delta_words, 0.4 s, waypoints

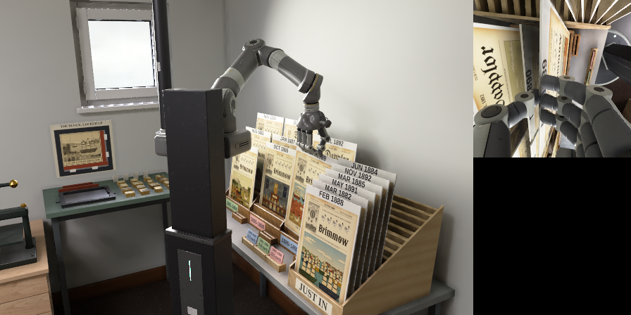R 295 365 1596, 8 99 13, -89 13 -43, 0, tips 0 -28 176, 30 -8 166, 0 -8 166, -30 -8 165. Base. Camera 820, -1 23 97, 100 3 0

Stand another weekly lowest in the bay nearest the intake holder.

R left 7 down 28 away 11 tipnear 2 tipright 1t500528488i500488491m500488492r500488492 B500500500
